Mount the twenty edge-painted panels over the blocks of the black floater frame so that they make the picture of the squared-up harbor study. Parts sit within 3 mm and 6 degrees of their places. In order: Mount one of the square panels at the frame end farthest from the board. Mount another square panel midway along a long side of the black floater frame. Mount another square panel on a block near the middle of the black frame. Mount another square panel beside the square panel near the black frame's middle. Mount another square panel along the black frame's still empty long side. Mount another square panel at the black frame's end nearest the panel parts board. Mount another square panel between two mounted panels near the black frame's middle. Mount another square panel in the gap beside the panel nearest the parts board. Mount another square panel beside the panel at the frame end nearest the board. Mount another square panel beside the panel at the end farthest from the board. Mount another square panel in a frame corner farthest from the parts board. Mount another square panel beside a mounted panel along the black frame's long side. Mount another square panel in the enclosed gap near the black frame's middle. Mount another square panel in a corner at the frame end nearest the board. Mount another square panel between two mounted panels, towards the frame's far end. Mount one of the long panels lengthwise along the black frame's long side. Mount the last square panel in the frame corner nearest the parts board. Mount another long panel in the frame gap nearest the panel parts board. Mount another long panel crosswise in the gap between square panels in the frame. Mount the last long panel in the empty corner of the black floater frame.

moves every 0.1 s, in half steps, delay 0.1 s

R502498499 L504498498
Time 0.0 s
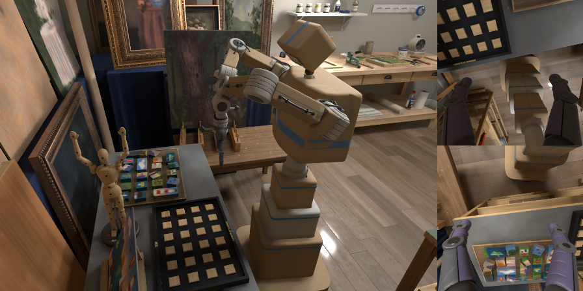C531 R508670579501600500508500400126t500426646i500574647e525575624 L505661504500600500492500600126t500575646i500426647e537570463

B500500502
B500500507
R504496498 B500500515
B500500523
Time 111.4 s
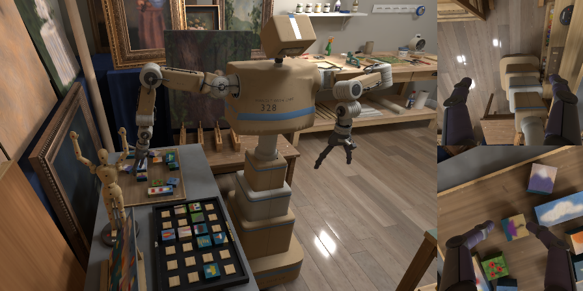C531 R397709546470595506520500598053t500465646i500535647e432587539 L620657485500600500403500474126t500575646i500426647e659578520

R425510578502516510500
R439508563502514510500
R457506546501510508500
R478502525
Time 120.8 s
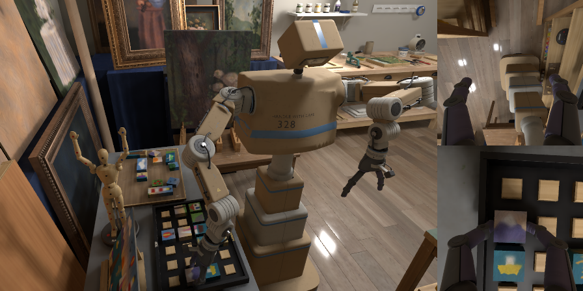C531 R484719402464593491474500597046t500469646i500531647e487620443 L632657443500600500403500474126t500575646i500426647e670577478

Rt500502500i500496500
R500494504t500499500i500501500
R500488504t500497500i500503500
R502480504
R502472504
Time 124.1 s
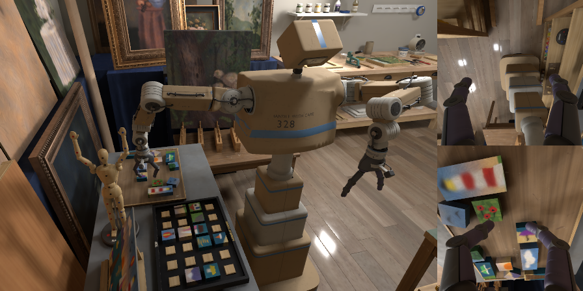C531 R414709533499599515400500494053t500465646i500534647e443601495 L631657443500600500403500474126t500575646i500426647e670578478

R462506548505484502500
R461506550505484502500
R472504539503488501500e503542536
Re499514522
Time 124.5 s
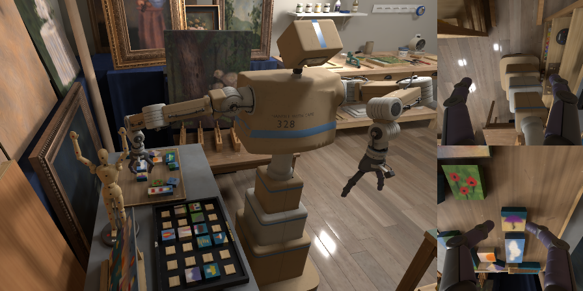C531 R406711543497598519402501483053t500465646i500534647e444616500 L632657443500600500403500474126t500575646i500426647e670578478

hold
R500496500
hold
Rt500499500i500501500
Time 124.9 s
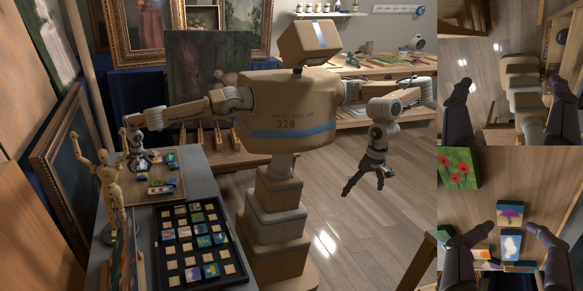C531 R404711544497598519402500481053t500465646i500534647e443616501 L632657443500600500403500474126t500575646i500426647e670578478

R503508501t500498500i500502500
R504524500
R504532500
R503534501e504516514
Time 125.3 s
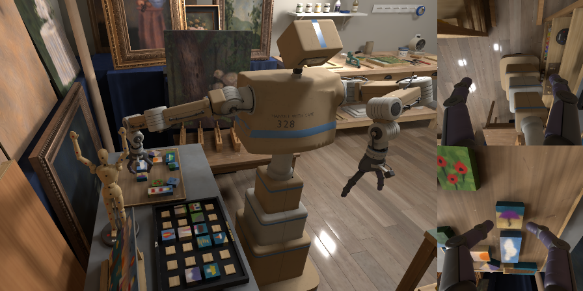C531 R405715544497598519402500481056t500463646i500536647e444619502 L632657443500600500403500474126t500575646i500426647e670578478

R501526502e502510514
R501514502e501506508
R503506501
hold
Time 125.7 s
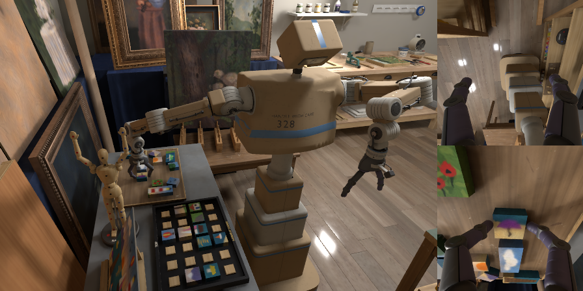C531 R405720543497598519402500481056t500463646i500536647e444621504 L632657443500600500403500474126t500575646i500426647e670578478

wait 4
R502498499
hold
hold
Rt500501500i500499500
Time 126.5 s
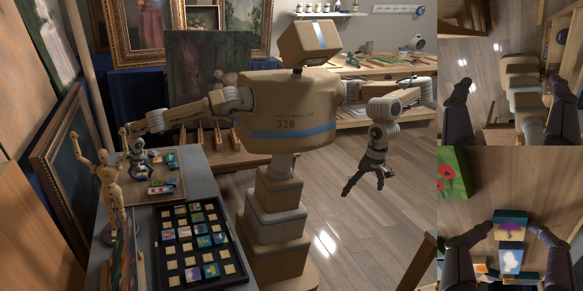C531 R405720543497598519402500481056t500463646i500536647e444621504 L632657443500600500403500474126t500575646i500426647e670578478

Rt500505500i500495500
hold
Rt500505500i500495500
Rt500502500i500499500
Rt500503499i500495499
Rt500507498i500489497
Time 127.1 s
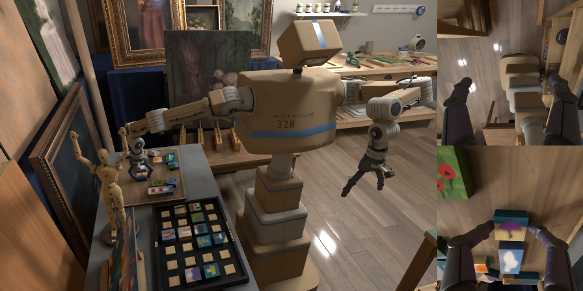C531 R405720543497598519402500481048t500468646i500532647e444621504 L632657443500600500403500474126t500575646i500426647e670578478

Rt500509498i500485497
Ri500486497
R501490502t500509498i500486497
R503480501
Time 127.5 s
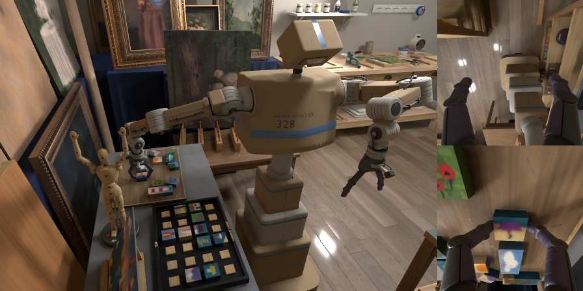C531 R405720543497598519402500481046t500468646i500531646e444620503 L632657443500600500403500474126t500575646i500426647e670578478

R503470501
R503462501
R510458489500504500500
R526456471500512500500
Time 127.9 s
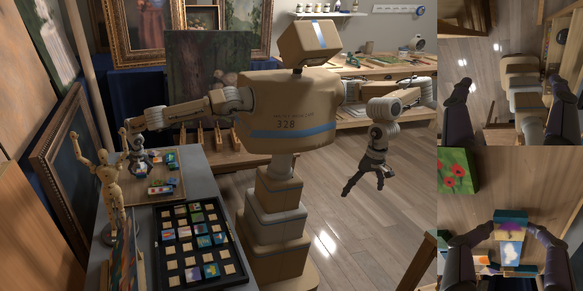C531 R405713542496598519402500482046t500468646i500531646e443614499 L632657443500600500403500474126t500575646i500426647e670578478

R546464446500520500500
R566478424500524500500
R580488411501528497500e510406469
R582494406501530497500e514430472
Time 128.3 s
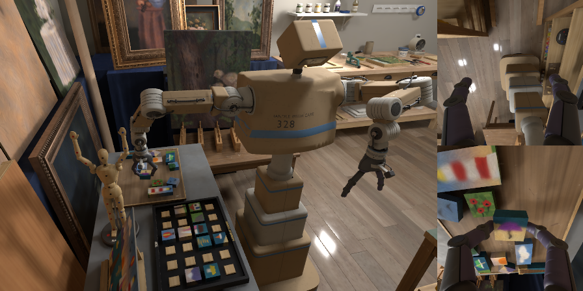C531 R418708527499598519400499499046t500469646i500531646e444593491 L632657443500600500403500474126t500575646i500426647e670578478

R578496405500532500500
R581498402500532500500
R580498406499532498500
R580498406499532498500
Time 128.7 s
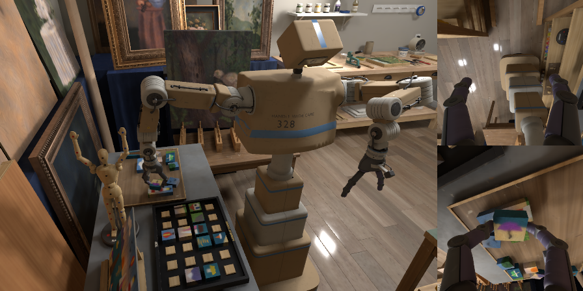C531 R435708506504598518403499522046t500469646i500531646e446584488 L632657443500600500403500474126t500575646i500426647e670578478

R580498406499532498500
R580498405500532500500
R580496405502532499500
R579496407501530497500
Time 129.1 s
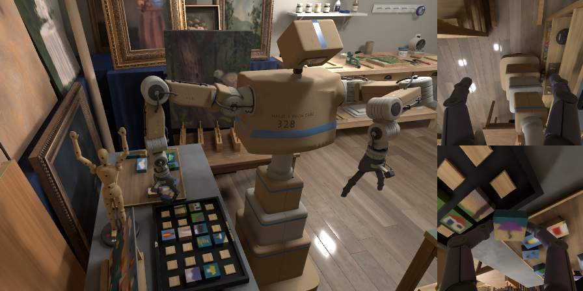C531 R452708486508598517410499544046t500469646i500531646e447584486 L632657443500600500403500474126t500575646i500426647e670578478

R581498404499530498500
R582498406500532500500
R582498406500532500500
R578498405498532501500
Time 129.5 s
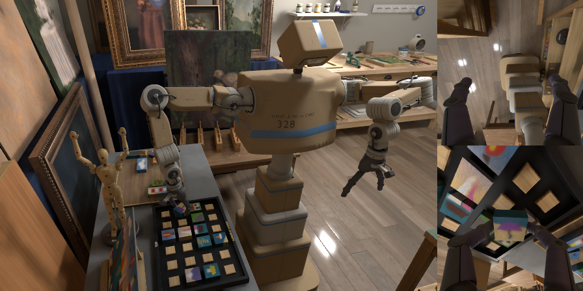C531 R472708463513598515425500566046t500469646i500531646e445596485 L632657443500600500403500474126t500575646i500426647e670577478

R580498405498532501500
R580496406500532500500e529624463
R580496406500532500500e545600440
R582496406500530500500e557566422
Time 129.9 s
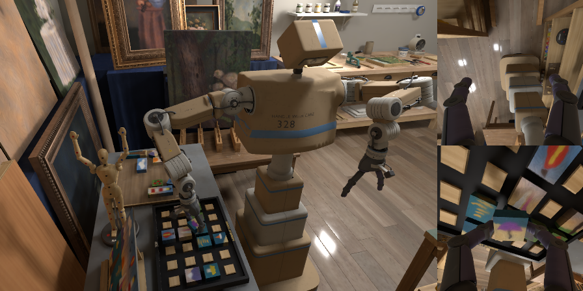C531 R487708444516598512440500580046t500469646i500531646e451619478 L631657443500600500403500474126t500575646i500426647e670578478

R579502409500530500500e563540416
R580506406498530501500e570524413
R580512405498530501500e576512415
R577512408498530501500e580502420
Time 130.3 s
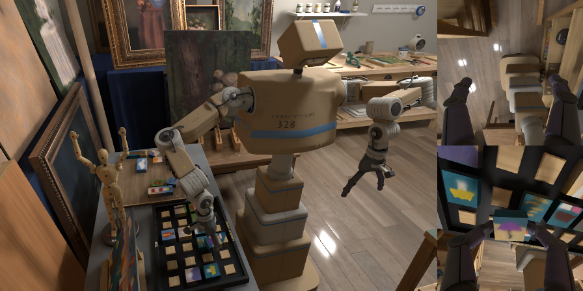C531 R504711424518598509459499591046t500469646i500531646e465625460 L632657443500600500403500474126t500575646i500426647e670577478

R567508419498526501500e578502434
R552504439498520501500
R532500464496514502500
R515498484
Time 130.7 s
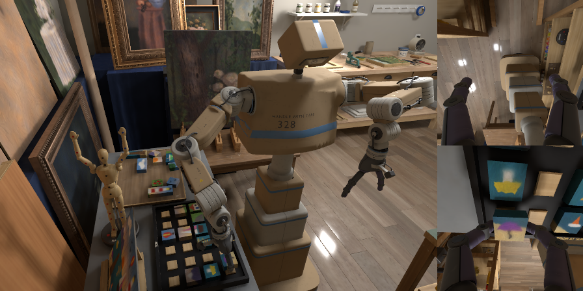C531 R515713410518598506474499597046t500469646i500531646e478625450 L632657443500600500403500474126t500575646i500426647e670577478

hold
hold
R500498504
R498506505500498500500
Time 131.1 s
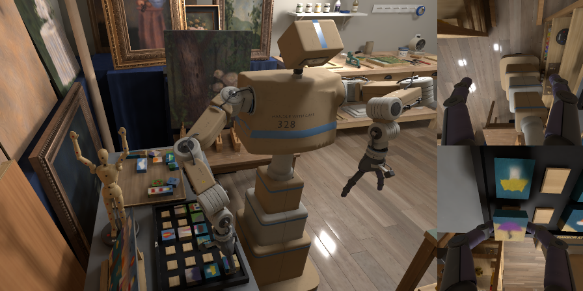C531 R515713410518598505475500597046t500469646i500531646e478626450 L632657443500600500403500474126t500575646i500426647e670577478

R496514506
R498520505
R502520504
R502516504
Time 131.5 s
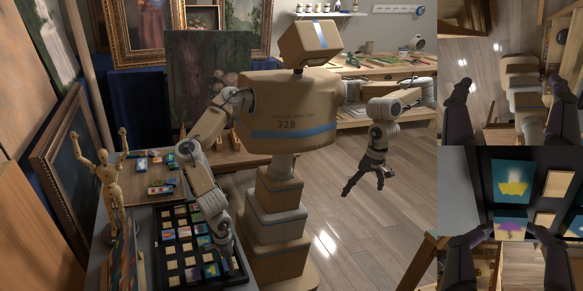C531 R515717410518598505474500597046t500469646i500531646e479628450 L632657443500600500403500474126t500575646i500426647e670577478

R502508504
hold
R502498504
hold
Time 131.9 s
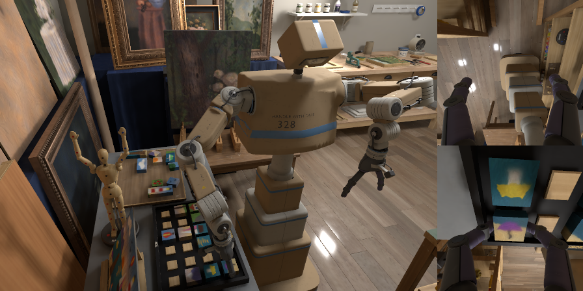C531 R515719410518598505474500597046t500468646i500531646e480628450 L632657443500600500403500474126t500575646i500426647e670577478

hold
hold
hold
hold
R500496504
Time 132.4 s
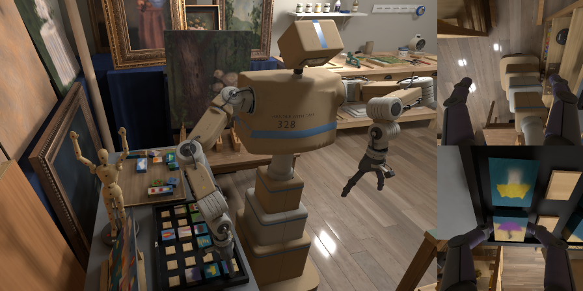C531 R515719410518598505474500597046t500468646i500531646e480628450 L632657443500600500403500474126t500575646i500426647e670577478

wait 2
Rt500505499i500493499
R501496506t500501500i500500501
Rt500498500i500502500
Rt500498500i500503500
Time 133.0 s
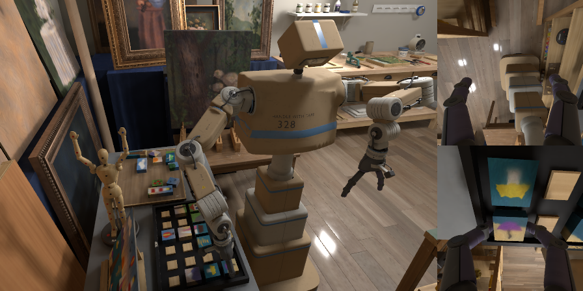C531 R515719410518598505474500597049t500467646i500532647e479628450 L632657443500600500403500474126t500575646i500426647e670577478

hold
hold
R501492502
R501484502
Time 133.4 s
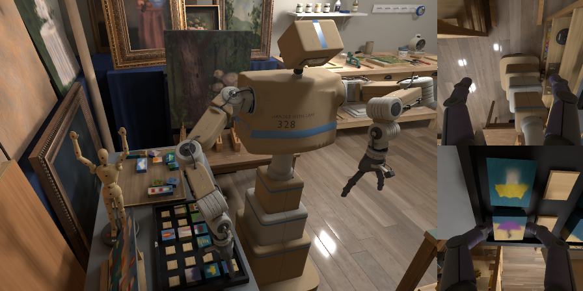C531 R515719410518598505474500597052t500465646i500534647e479628450 L632657443500600500403500474126t500575646i500426647e670577478

R502476504
R502470504
R495464513500506500500
R484460533498514501500e458478519
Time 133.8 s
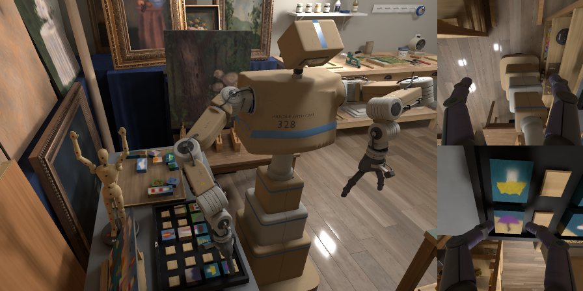C531 R514713411518598505476500597052t500465646i500534647e476626451 L632657443500600500403500474126t500575646i500426647e670577478

R469466562499526503500e433474541
R456476588501538502500e422476560
R450488604502546504500
R446494608502550504500
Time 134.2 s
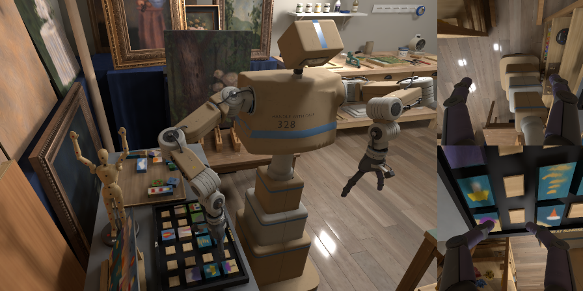C531 R504708430515599499506501600052t500465646i500534647e460620464 L631657443500600500403500474126t500575646i500426647e670577478

R445498611502552504500
R444498609502550504500
R444496609502550504500
R445496611503550503500
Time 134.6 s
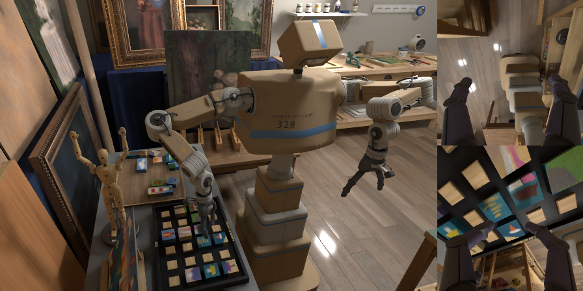C531 R493708450511599495537501593052t500465646i500534647e447610480 L632657443500600500403500474126t500575646i500426647e670578478

R445496611503550503500
R445498611503550503500
R444498609503550503500
R443496607503550503500
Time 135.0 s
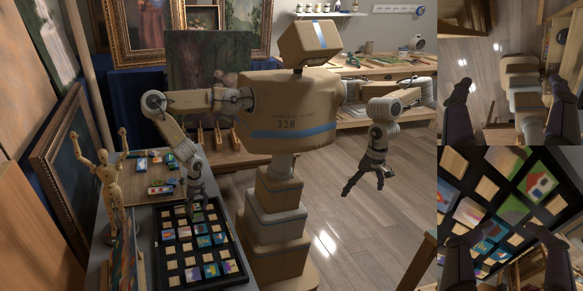C531 R480708473506600494569500572052t500465646i500534647e444595492 L632657443500600500403500474126t500575646i500426647e670578478

R444496604503550501500
R443498607503550501500
R441498608503550503500
R442496605503550503500e500488520
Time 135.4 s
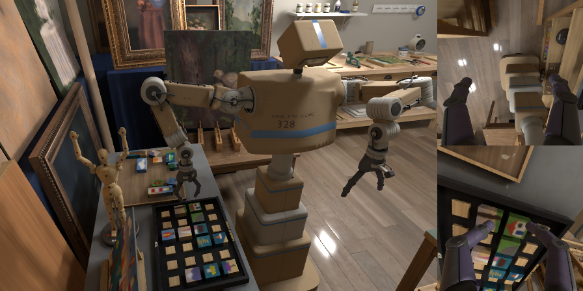C531 R466708498502600496592500538052t500465646i500534647e444586497 L632657443500600500403500474126t500575646i500426647e670578478

R444498609503552501500
R443500607503550501500
R443504607504548500500e495542480
R444508604504548500500e495570469
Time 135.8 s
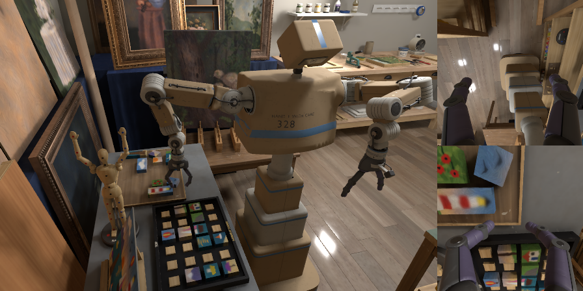C531 R455709518500600498600500507052t500465646i500534647e443589497 L632657443500600500403500474126t500575646i500426647e670578478

R452510592504544500500e496578477
R465508569503534501500e499568494 Le497502499
R479504547501522502500
R492500521
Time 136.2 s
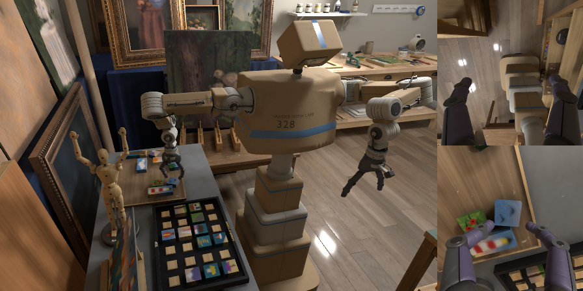C531 R447711533500600500598500482052t500465646i500534647e443603495 L631657443500600500403500474126t500575646i500426647e670578478

R498498505
hold
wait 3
R503500501
hold
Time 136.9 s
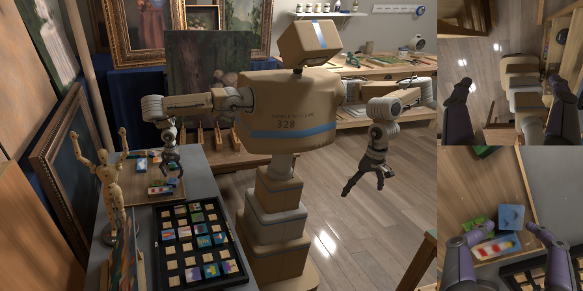C531 R446711534500600500598500481052t500465646i500534647e443604495 L632657443500600500403500474126t500575646i500426647e670578478

R501498502
hold
hold
R503514503t500498500i500503500
R503530503
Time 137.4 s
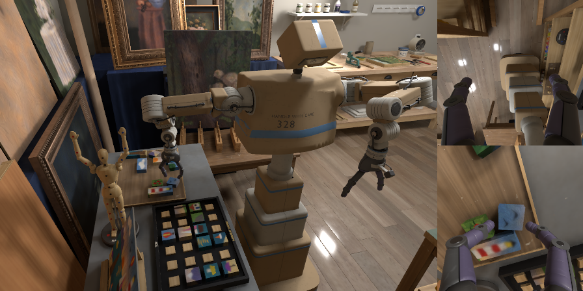C531 R447712534500600500598500481053t500465646i500534647e443605495 L632657443500600500403500474126t500575646i500426647e670578478

R503536503
R501530502500500500500i500501500
R503522501
R503512501e500504504
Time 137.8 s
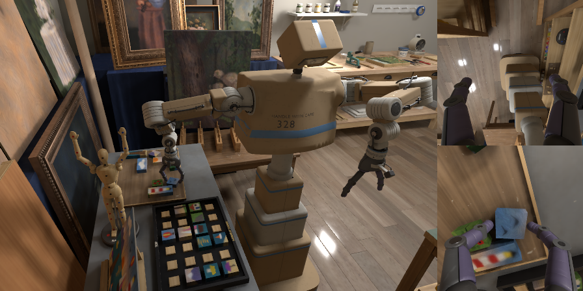C531 R447719534500600500598500481056t500463646i500536647e443611495 L631657443500600500403500474126t500575646i500426647e670578478

Re500500504
hold
hold
R501498502
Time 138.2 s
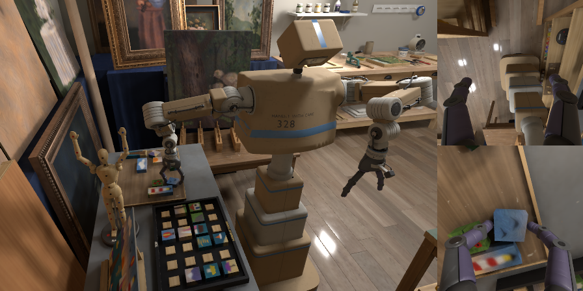C531 R447720534500600500598500481056t500463646i500536647e443611496 L632657443500600500403500474126t500575646i500426647e670578478

Rt500505500i500495500
hold
Rt500505500i500495500
Rt500505500i500495500
Rt500502499i500496499
Rt500505499i500491498
Rt500508498i500486497
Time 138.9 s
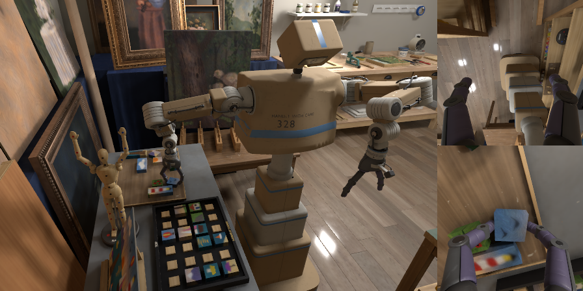C531 R447720534500600500598500481048t500468646i500532647e443611496 L632657443500600500403500474126t500575646i500426647e670578478

Rt500509498
R502496504t500510498i500486497
R502488504
R501478502
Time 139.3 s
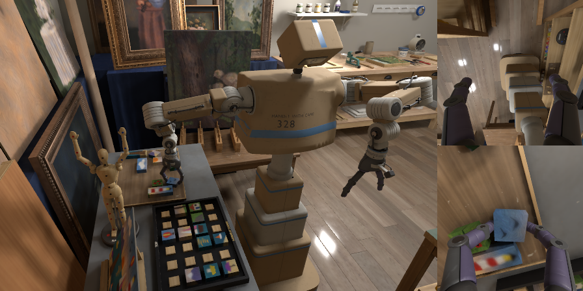C531 R447720534500600500598500481046t500469646i500531646e443611496 L632657443500600500403500474126t500575646i500426647e670578478

R501466502
R504458498
R503456479500498500500
R506460451500494500500
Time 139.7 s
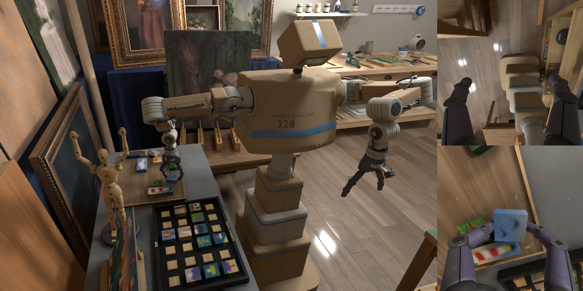C531 R447712532500600500598500482046t500469646i500531646e443603494 L632657443500600500403500474126t500575646i500426647e670578478

R512470420499490498500e509420476
R515482397499486498500
R515492383500484500500
R514496377500486500500
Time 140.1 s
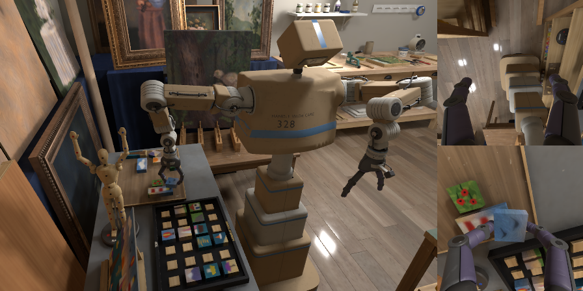C531 R450708510500600500600500491046t500469646i500531646e445587489 L632657443500600500403500474126t500575646i500426647e670578478

R514496381500486500500
R515496379500484500500
R516496376500484500500
R515496379500484500500
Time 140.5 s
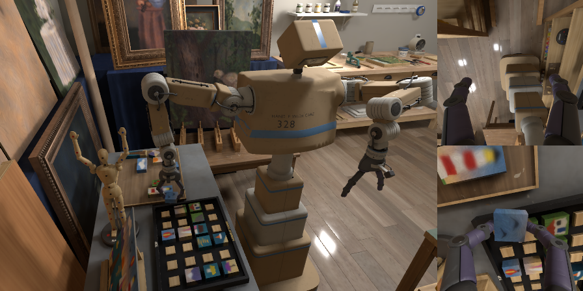C531 R453708484500600500600500502046t500469646i500531646e447582487 L632657443500600500403500474126t500575646i500426647e670578478

R516498381500484500500
R515498379500486500500
R515504379500486500500
R514510375498484501500
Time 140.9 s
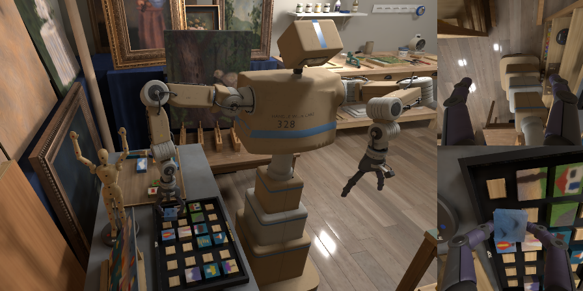C531 R456709458500600500599500513046t500469646i500531646e446591485 L632657443500600500403500474126t500575646i500426647e670578478

R513512378499484503500
R511512389499488503500
R512508415501490502500
R513506437501490502500
